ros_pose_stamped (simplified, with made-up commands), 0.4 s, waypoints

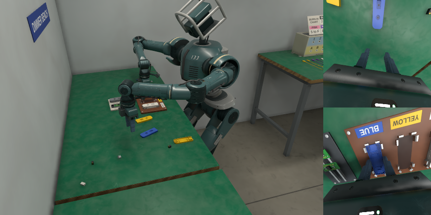R 303 -222 826, 1 -1 -100, 25 97 0, 33. L 573 173 893, 0 0 -100, 1 100 0, 43. Base. Camera 906 1101 1560, -41 -76 -50, -87 49 -2
right_pose: {position: {x: 0.3034, y: -0.2223, z: 0.8258}, orientation: {x: 0.127, y: 0.992, z: -0.002, w: 0.005}}
right_gripper: {position: 0.0331}
left_pose: {position: {x: 0.5730, y: 0.1734, z: 0.8928}, orientation: {x: 0.005, y: 1.000, z: -0.001, w: 0.000}}
left_gripper: {position: 0.0429}
base: {forward: 0.0000, left: 0.0000, turn_left: 0.000}

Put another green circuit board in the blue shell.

right_pose: {position: {x: 0.3033, y: -0.2223, z: 0.8282}, orientation: {x: 0.128, y: 0.992, z: -0.002, w: 0.006}}
right_gripper: {position: 0.0481}
left_pose: {position: {x: 0.5730, y: 0.1731, z: 0.8928}, orientation: {x: 0.005, y: 1.000, z: -0.001, w: 0.000}}
base: {forward: 0.0001, left: -0.0001, turn_left: 0.000}
